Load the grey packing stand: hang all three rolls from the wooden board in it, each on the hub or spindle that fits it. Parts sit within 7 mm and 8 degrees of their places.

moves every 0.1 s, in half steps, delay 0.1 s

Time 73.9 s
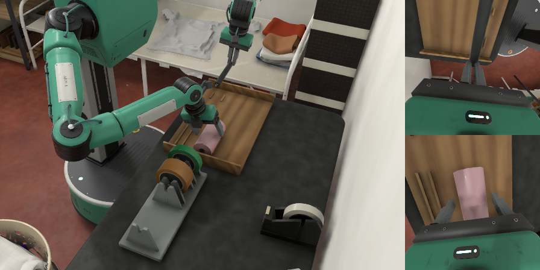C542 R513735508534593514589473464084e419684448 L533705577490599504408490538007e555666665

R506518502
R502510502
hold
hold
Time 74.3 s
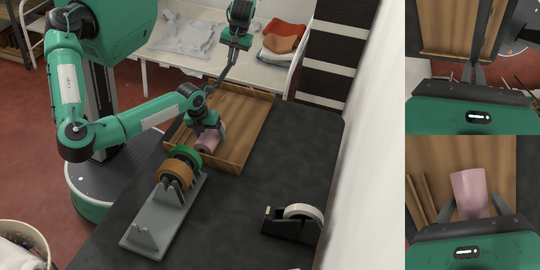C542 R515740509534593514589473464084e420687449 L533705577490599504408490538007e555666665

hold
R498498500500500500460
R498498500500500500460
R500498500500500498460
R498498502500500498490
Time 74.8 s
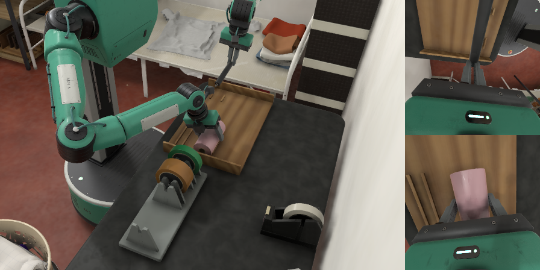C542 R515740509534593514589473464066e420687449 L533705577490599504408490538007e555666665

R498492502500500500490
R498484502500500500490
R500464502498500496500
R500442502497500492500
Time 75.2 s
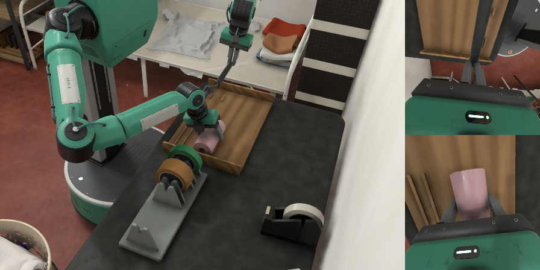C542 R515739509534593514589472464066e420686449 L533705577490599504408490538007e555666665

R498426504493500483500
R495424508490500477500
R491432513488500473500
R488442519488500469500
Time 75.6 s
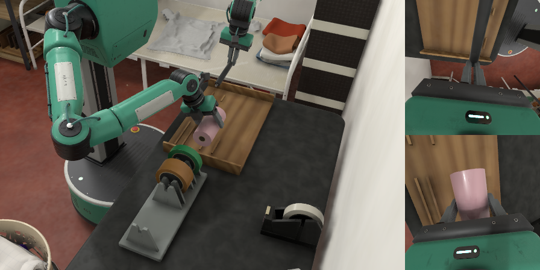C542 R515725510545589509585461465066e418682447 L533705577490599504408490538007e555666665

R486448523487498467500
R486450525487498467500e486500497
R490454525488500471500e498500500
R496460530492500479500
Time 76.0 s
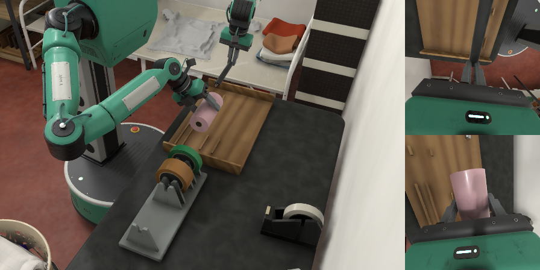C542 R513713514565576501573438471066e414681446 L533705577490599504408490538007e555666665

R502470530495500488500
R504480524
R503488514
hold
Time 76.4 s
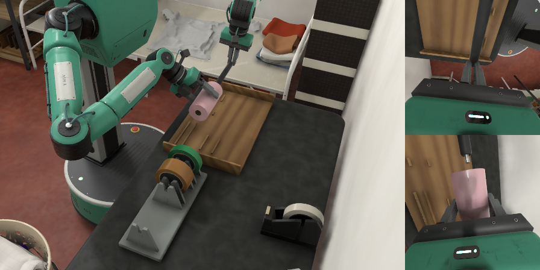C542 R513707520573569498566429474066e419682447 L533705577490599504408490538007e555666665

hold
hold
R498498502 L494498498
L493498491
L491498487
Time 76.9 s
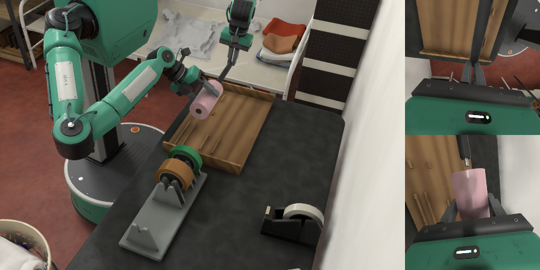C542 R513707520573569498566430474066e420682447 L532705577490599504408490538007e555666664

L489498485
L487498483
L488498479
L488498475
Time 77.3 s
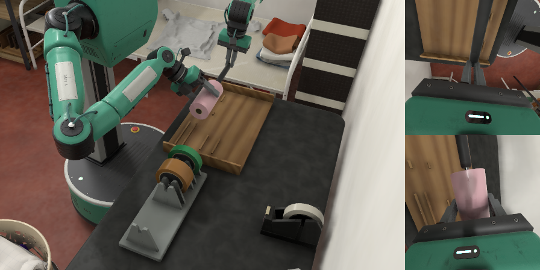C542 R513707520573569498566430474066e420682447 L530705573490599504408490538007e556666660

L485498469
L481498460
L478498452
L476498448
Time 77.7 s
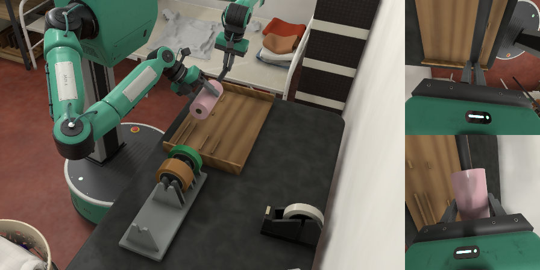C542 R513707520573569498566430474066e420682447 L528705566490599504408490538007e556667652

L474498448
L474496448
L476496450
L476498450
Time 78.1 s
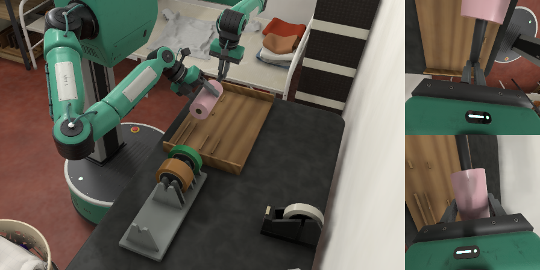C542 R513707520573569498566430474066e420682447 L523705554491599504408490537007e556667639

L476498450
L478498454
L481498462
L488498477
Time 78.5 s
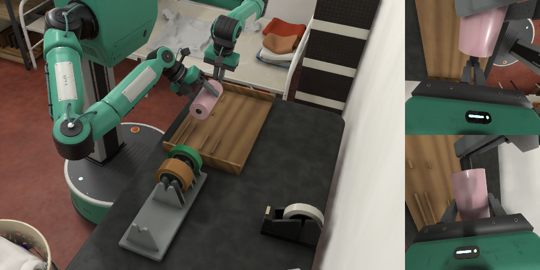C542 R513707520573569499566430474066e419682447 L518705543491599504408490537007e554666627

L493498489
L496496498
hold
hold
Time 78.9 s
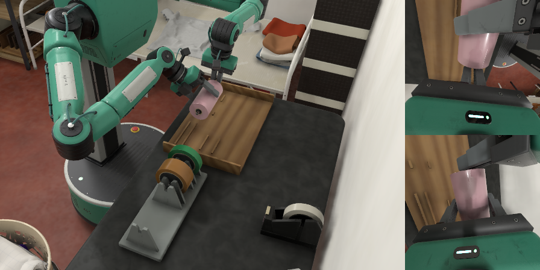C542 R513707520573569498566430474066e419682447 L516705539491599504408490538007e553666623

L498498502
L498498502500500500519
hold
hold
hold
